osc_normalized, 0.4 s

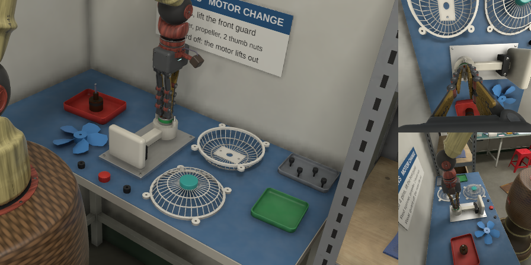R 581 120 896, -2 0 -100, -98 -20 2, 14. Base. Camera -216 -705 1565, 63 56 -54, 70 -71 9

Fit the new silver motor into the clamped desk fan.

[-0.002, -0.001, -0.034, 0.000, 0.000, 0.000, 1.00, 0.000, 0.000, 0.000]
